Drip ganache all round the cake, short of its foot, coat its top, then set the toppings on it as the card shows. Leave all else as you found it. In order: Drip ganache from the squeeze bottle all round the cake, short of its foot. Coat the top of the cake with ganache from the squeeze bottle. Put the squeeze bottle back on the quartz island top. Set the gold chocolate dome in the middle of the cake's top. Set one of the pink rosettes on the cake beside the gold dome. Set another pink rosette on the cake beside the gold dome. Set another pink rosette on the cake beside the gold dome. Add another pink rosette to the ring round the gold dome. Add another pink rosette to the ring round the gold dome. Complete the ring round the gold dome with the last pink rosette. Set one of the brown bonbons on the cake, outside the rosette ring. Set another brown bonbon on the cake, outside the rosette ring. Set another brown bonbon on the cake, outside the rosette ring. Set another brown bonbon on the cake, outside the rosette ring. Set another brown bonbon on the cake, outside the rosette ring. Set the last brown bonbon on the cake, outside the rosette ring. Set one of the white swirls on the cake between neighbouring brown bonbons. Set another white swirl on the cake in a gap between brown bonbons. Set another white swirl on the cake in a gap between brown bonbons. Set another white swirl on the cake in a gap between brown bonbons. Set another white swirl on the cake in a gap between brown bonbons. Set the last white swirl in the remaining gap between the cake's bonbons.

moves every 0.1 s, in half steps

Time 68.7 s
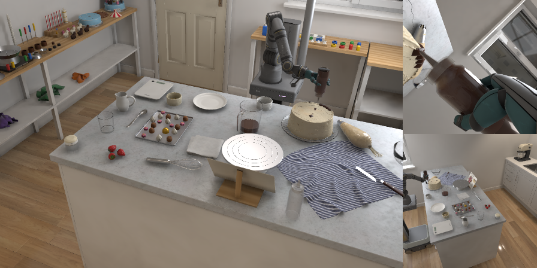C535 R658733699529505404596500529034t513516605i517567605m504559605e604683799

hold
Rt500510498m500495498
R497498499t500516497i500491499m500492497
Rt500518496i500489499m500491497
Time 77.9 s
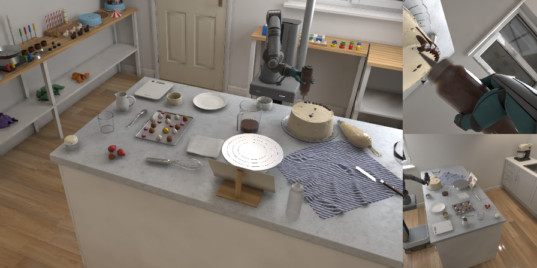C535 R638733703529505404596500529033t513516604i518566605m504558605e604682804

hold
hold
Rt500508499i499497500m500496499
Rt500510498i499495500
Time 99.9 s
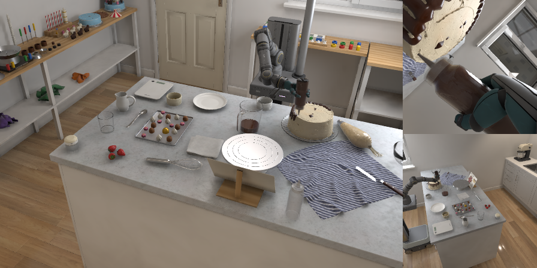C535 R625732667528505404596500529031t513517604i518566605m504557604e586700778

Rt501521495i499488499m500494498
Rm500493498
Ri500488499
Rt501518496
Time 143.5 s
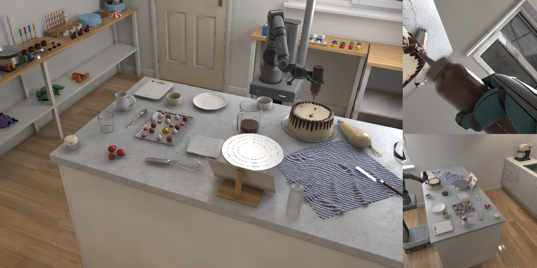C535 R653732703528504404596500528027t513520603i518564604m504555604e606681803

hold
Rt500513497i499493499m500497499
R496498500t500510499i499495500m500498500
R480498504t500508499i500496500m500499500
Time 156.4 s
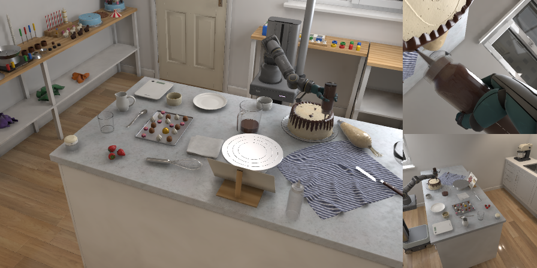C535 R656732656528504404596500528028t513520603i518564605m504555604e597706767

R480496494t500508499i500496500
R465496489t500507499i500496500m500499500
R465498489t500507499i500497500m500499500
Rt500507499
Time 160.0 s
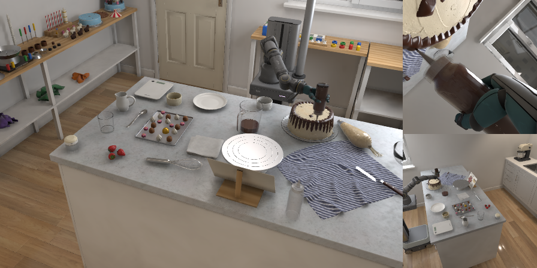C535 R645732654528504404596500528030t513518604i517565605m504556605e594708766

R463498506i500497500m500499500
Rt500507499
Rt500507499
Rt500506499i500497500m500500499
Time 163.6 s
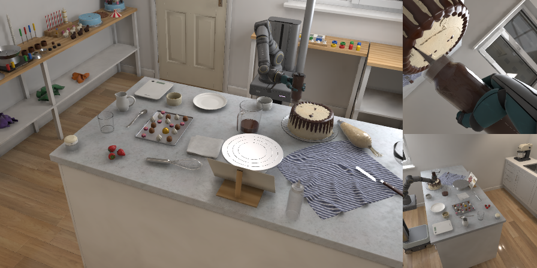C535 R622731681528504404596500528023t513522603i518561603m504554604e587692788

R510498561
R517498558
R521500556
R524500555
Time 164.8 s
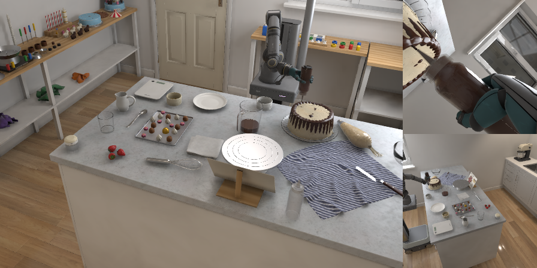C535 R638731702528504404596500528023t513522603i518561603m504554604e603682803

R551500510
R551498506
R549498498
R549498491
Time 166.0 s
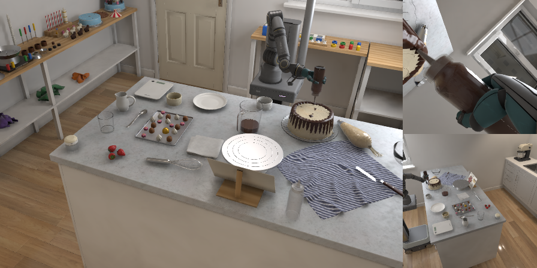C535 R653731700528504404596500528023t513522603i518561603m504554604e605682802

R509498491t501519495i499491499m500496499
R509498491t500514497i500494500m500498500
Rt500511498i500496500m500499500
Rt500509499i500497501
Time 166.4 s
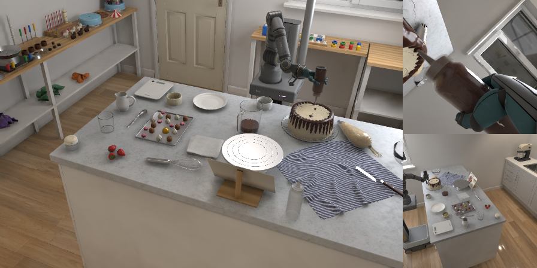C535 R655731699528504404596500528027t513520603i518563604m504555604e604683800

R500498500t500508499i500497501m500499500
Rt500507500i500497501
Rt500507499i500496500m500499500
R502498499t500511498i499494499e490502498
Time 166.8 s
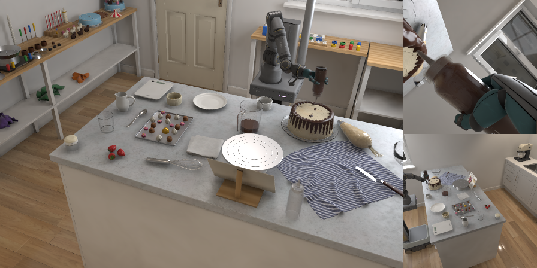C535 R655731699528504404596500528031t513517604i518566605m504556605e604683800

R517498490t502523494i499486498m500495498e485506485
R535498480t503533488i499480495m500491496e479512472
R547498468e478518460
R551500462
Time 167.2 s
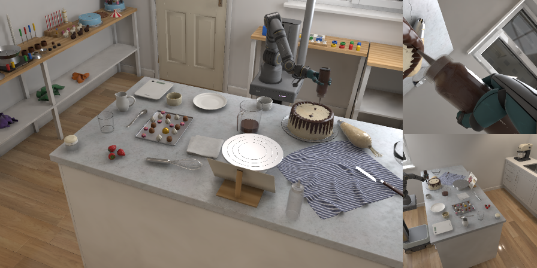C535 R660731696528504404596500528023t513522603i518561603m504554603e601684797

R548498455t502528490m500492497
R543498450
R534498443
R524498441
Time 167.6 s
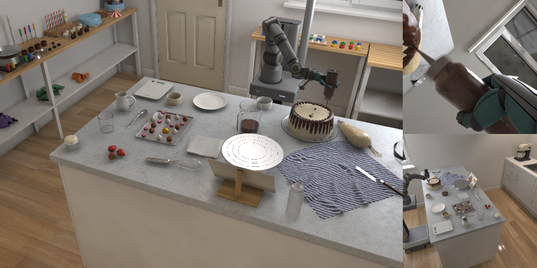C535 R667731687528504404596500528023t513522603i517561603m504554603e598688788

R516498438
R507500438
R498500437
R492500438
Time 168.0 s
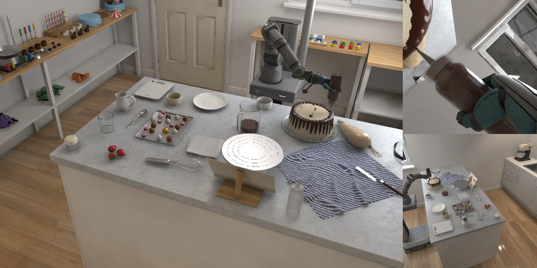C535 R669731678529504404596500529023t513522603i517561603m504554603e597694779

R484498439
R480498441
R473498444
R469498446
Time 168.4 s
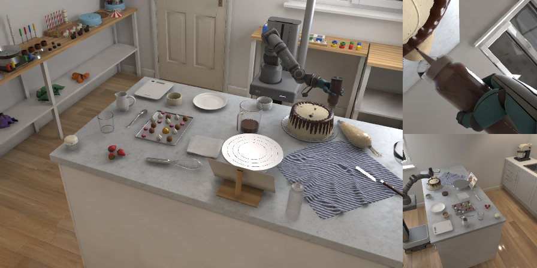C535 R666731668529504404596500529023t513522603i517561603m504554603e596699773

R463498451
R459498457
R452498462
R450498467
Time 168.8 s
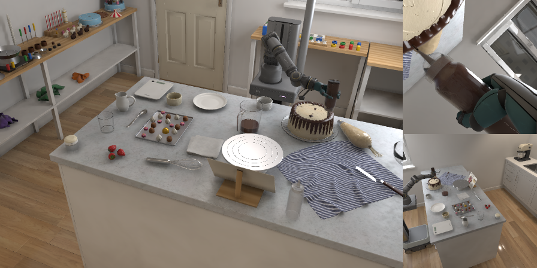C535 R660731661529504404596500529023t513522603i517561603m504554603e596703770

R448498473
R446498476
R444496481
R443496486
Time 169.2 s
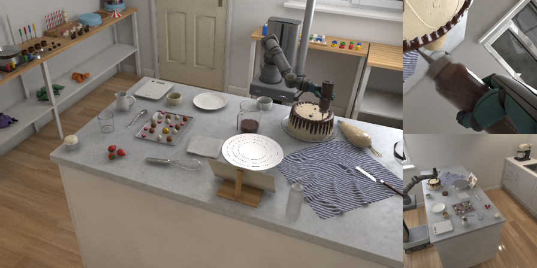C535 R652731657529504404596500529023t513522603i517561603m504554603e595705768

R443498490
R444498497
R444498503
R444496507
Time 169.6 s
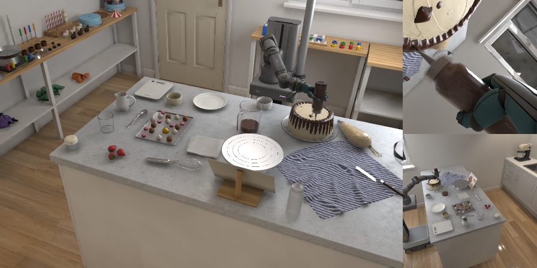C535 R643731656528504404596500528023t513522603i517561603m504554603e593706768

R447496515
R450498520
R456500528
R461498530
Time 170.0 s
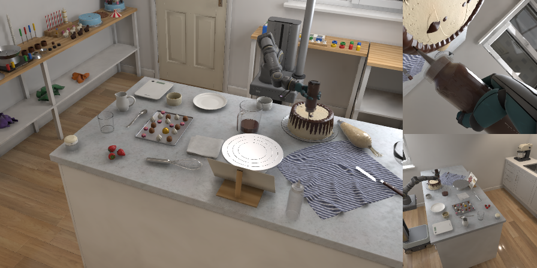C535 R636731660528504404596500528023t513522603i517561603m504554603e590704771

R474498525
hold
R492498508
hold
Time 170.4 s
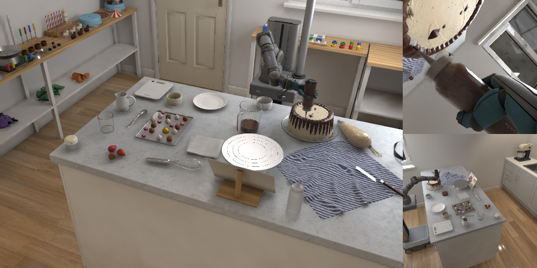C535 R633731662528504404596500528023t513522603i517561603m504554603e589702774

hold
hold
R495498509t503526491i500487499m500494499e490498507
R493498514t502519495i500492500m500497500
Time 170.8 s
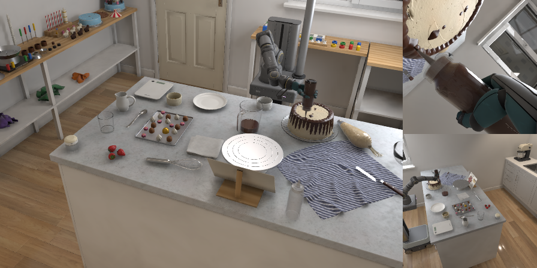C535 R633731663528504404596500528024t513522603i518562604m504554604e589702774

R491498515t501514497i500494501m500498500
Rt500511498i500495500m500498500
Rt500510498i500496500m500499499
Rt500509499i500496500m500499500
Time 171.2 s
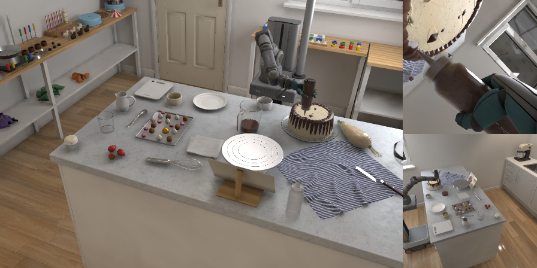C535 R632731664528504404596500528028t513519603i518564604m504556604e587701775

Rt500508499i500497500m500499500
Rt500507499
R497498503t501511499i499495500
R486498517t502522494i499487498m500494498
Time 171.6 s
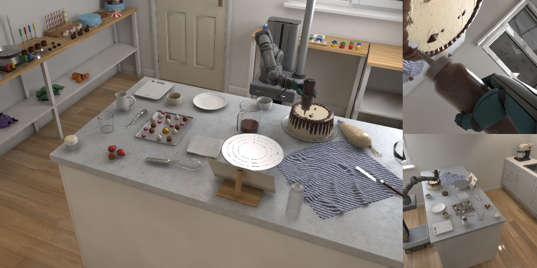C535 R632731664528504404596500528030t513518604i518565605m504556605e587701775

R472498535t503532488i499480495m500491496
R464496551t503532488m500491496
R462498558
R469498562t502528490i500484497
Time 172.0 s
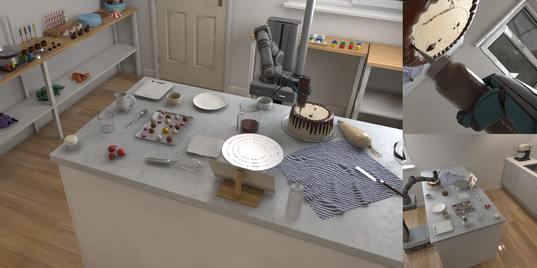C535 R627731671528504404596500528023t513522603i518561603m503554603e586697781

R476498563m500492498
R485498566
R494498566
R505498566
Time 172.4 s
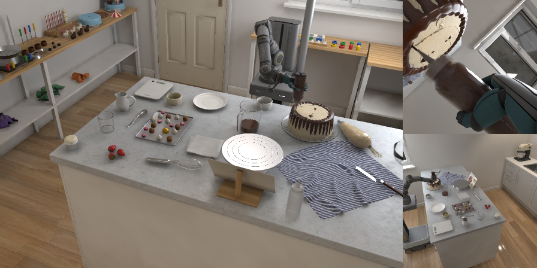C535 R625731682528504404596500528023t513522603i518561603m503554604e587692788

R515500563
R522500560
R526500558
R533498553
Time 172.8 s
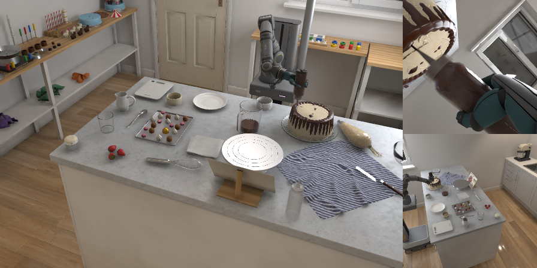C535 R628731691528504404596500528023t513522603i518561603m503554604e592687795

R537498549
R544498544
R548500538
R551500530
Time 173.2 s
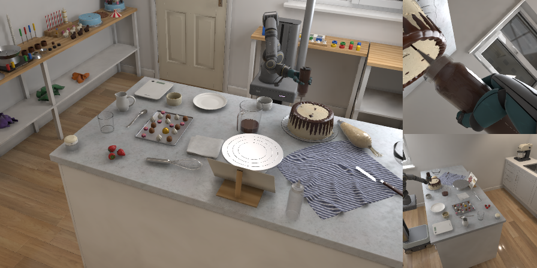C535 R635731698528504404596500528023t513522603i518561603m503554604e599684800

R554500522
R555498515
R556498508
R556498499
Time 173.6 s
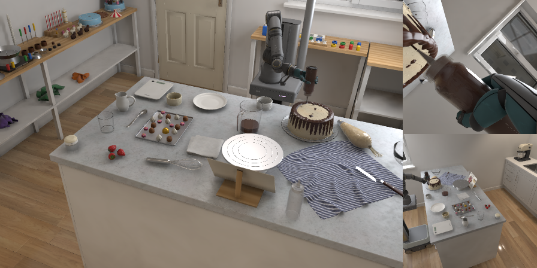C535 R644731700528504404596500528023t513522603i518561603m503554604e603682802

R555498491
R553498485
R550498480
R549498476
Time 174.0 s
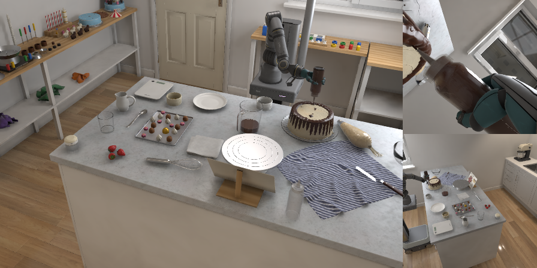C535 R653731698528504404596500528023t513522603i518561603m503554604e603683800

R548498474
R544498472
R542500471e478518461
R537498466
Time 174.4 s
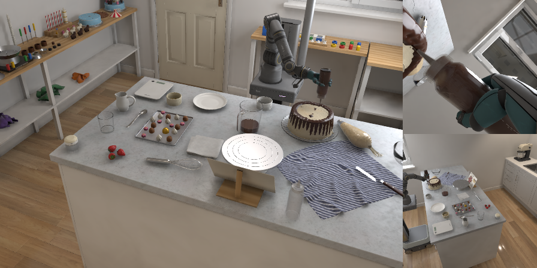C535 R660731693528504404596500528023t513522603i518561603m503554604e600685795

R534498463
R529498461
R524500461
R516500471
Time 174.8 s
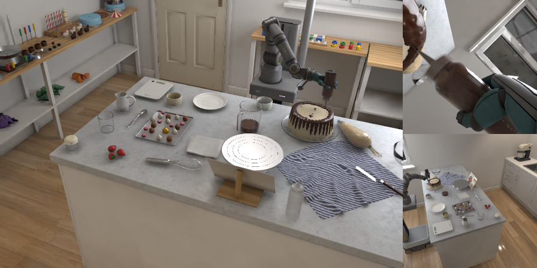C535 R665731687528504404596500528023t513522603i518561603m503554604e598689788

hold
R501498493
hold
hold
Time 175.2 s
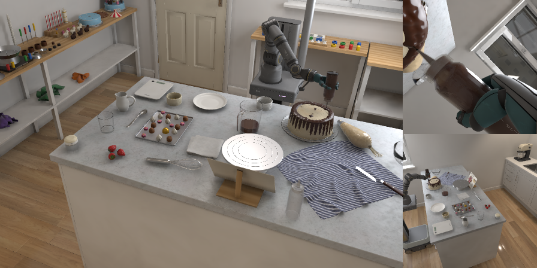C535 R666731685528504404596500528023t513522603i518561603m503554604e597690786

hold
R499498494t502526491i499487498m501493497
R499498487t501519495i499492500m501496498
R498498486t500514497i499495501m500497499
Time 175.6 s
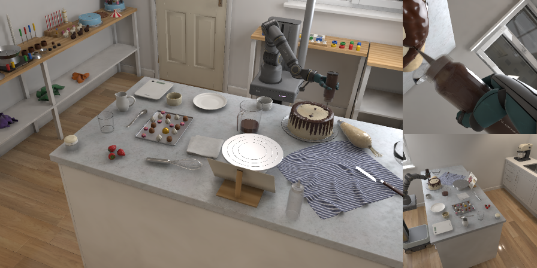C535 R666731684528504404596500528025t513521603i518563604m504554604e597690785

Rt500511498i499496501m500498500
R498498496t500509498i499496500m500499500
Rt500508499i499496500
Rt500508499i499496500m500499500
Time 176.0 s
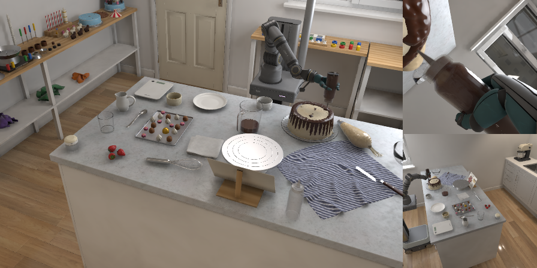C535 R666731683528504404596500528029t513519603i517565605m504555604e597691784

Rt500507499i500497500
R499498498t500511499i500495500
R502498479t501522494i500487498m500495498
R504496459t503532488i499480495m500491496
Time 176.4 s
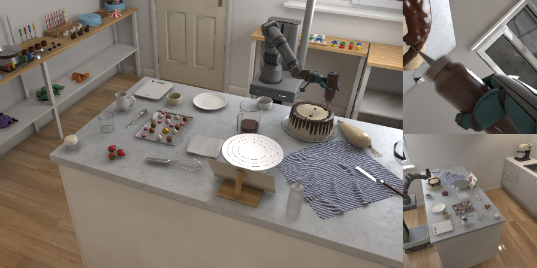C535 R666731682528504404596500528027t513520603i518564604m504555604e597691783

R498496442t503532488
R491498436i499483497m500491497
R482498436t502528490
R474498437
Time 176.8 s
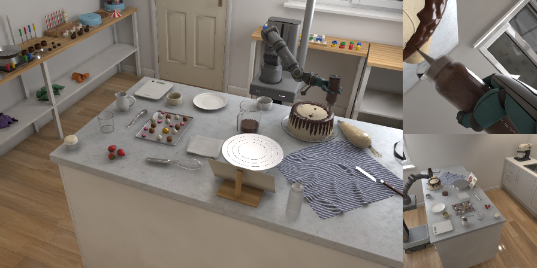C535 R665731672529504404596500529023t513522603i517562604m504554603e596697776

R466498443
R459500446
R451500454
R445498461
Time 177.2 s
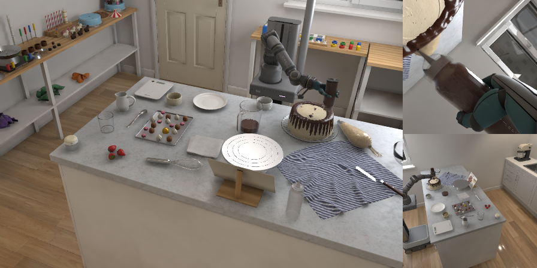C535 R659731664529504404596500529023t513522603i517562604m504554603e596701771

R441498467
R440498474
R438498479
R437498486
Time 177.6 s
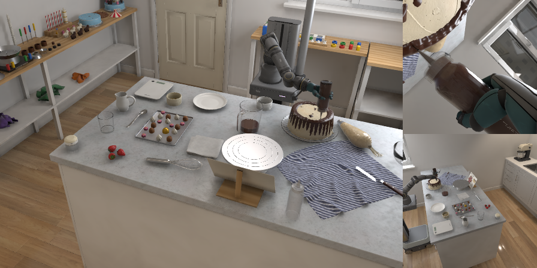C535 R650731659529504404596500529023t513522603i517562604m504554603e594704770

R437498495
R436498504
R438496512
R441496520
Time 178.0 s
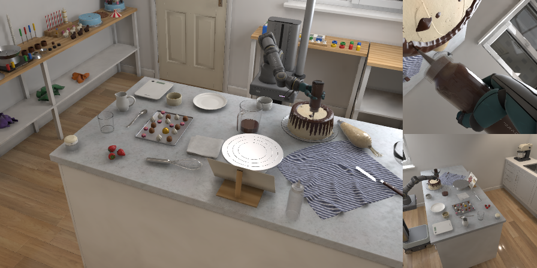C535 R640731660528504404596500528023t513522603i517562604m504554603e592704771

R447498528
R453498536
R460498544e479478536
R465498549
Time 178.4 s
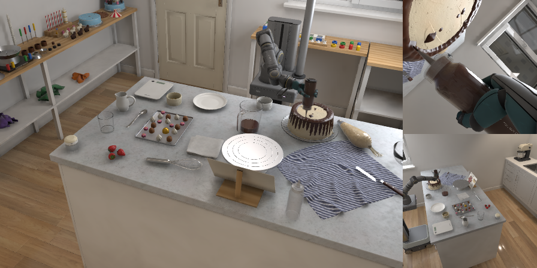C535 R633731665528504404596500528023t513522603i517562604m504554603e589701775

R470498551
R473498552
R474498551500500500500
R477498552
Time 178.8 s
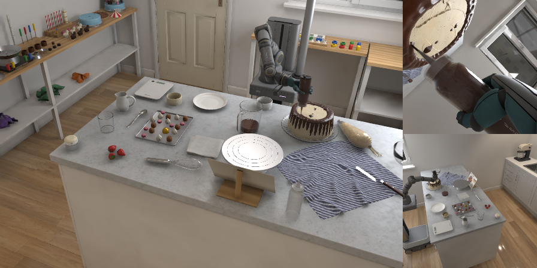C535 R629731673528504404596500528023t513522603i517562604m504554603e587696782

R482498552
R489498553
R497498552
R505498550
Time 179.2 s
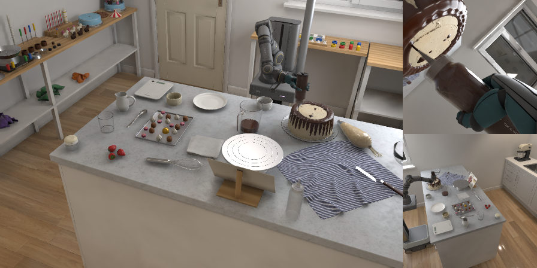C535 R627731681528504404596500528023t513522603i517562604m504554603e588692788

R511500550
R514500546
R511500535
hold
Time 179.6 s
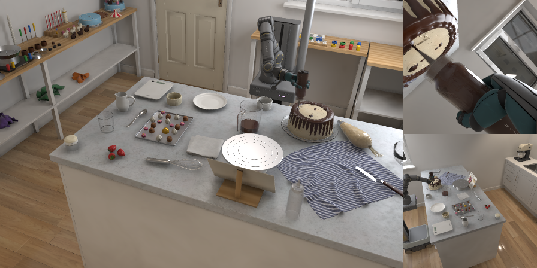C535 R629731688528504404596500528023t513522603i517562604m504554603e591688793

hold
hold
hold
R505498506t501526491i500486497m500494498
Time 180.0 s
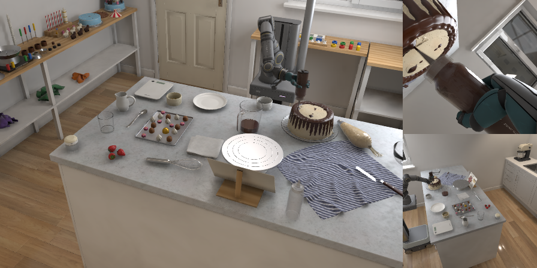C535 R630731688528504404596500528023t513522603i517562604m503554603e592688794

R508498512t500519495i501490499m500497499
R508498512t500514497i501494500m500498500
Rt500511498i500497501m500499500
R502498504t500510499i500497501m500499500
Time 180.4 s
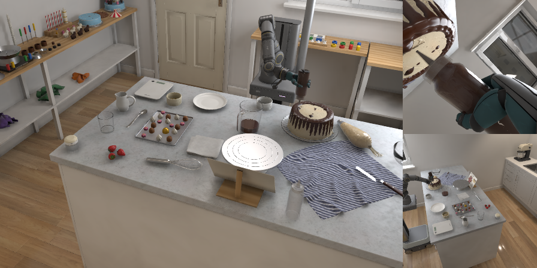C535 R631731690528504404596500528027t512519603i518564604m503555604e593687795

Rt500508499i500497500m500499500
Rt500508499i500497500m500499500
Rt500508499m501500500
R501498502t501511498i500495500m500499499
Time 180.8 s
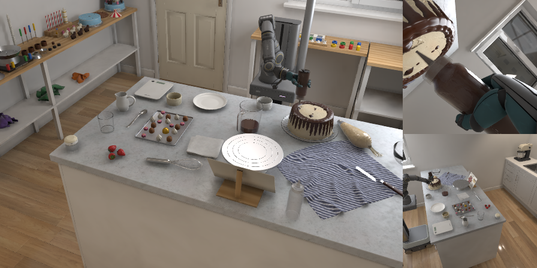C535 R631731690528504404596500528030t512518604i518565605m504556605e593687795

R512498517t502522494i499487498m500495498
R525498532t504532488i499480495m500491496
R540498541m500491497
R549500542
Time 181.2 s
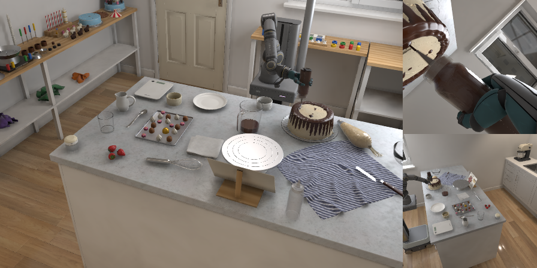C535 R635731694528504404596500528022t512522602i518561603m504554603e596685798

R558500531t503527490i499485497
R562500521
R564500506
R564498496
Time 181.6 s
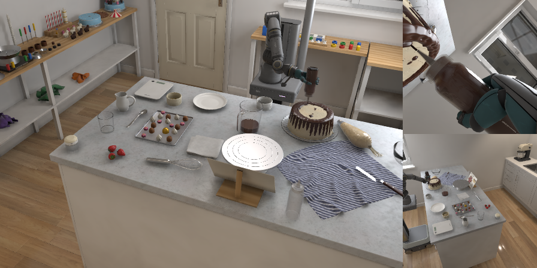C535 R645731697528504404596500528023t512522602i517561603m504554603e601683800

R563498485
R561498479
R558498472
R553500467
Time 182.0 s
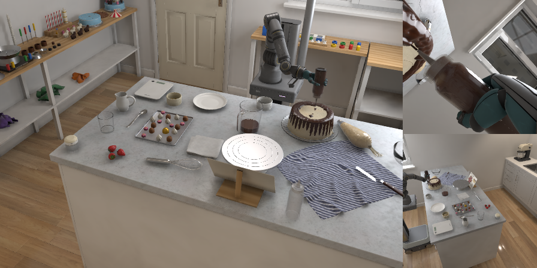C535 R655731694528504404596500528023t512522602i517561603m503554603e600684797

R549498463
R542498457e478526451
R535498451
R527498448
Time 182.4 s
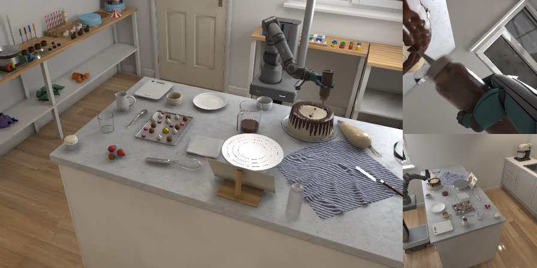C535 R662731687528504404596500528023t512522602i517561603m503554603e597688789

R519498445
R512500442
R503500442
R494498442
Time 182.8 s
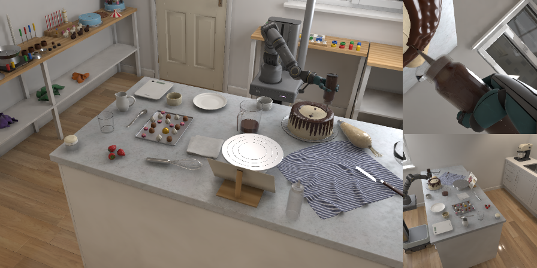C535 R664731678528504404596500528023t513522602i517561603m503554603e596693781

R486498445
R478498446
R474498450
R468498453
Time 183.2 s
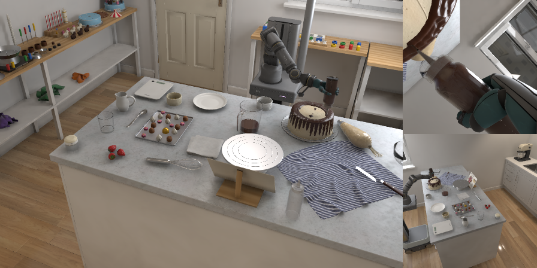C535 R661731669528504404596500528023t513522602i517561603m503554603e595698775

R462498460
R456498465
R454498470
R451498474
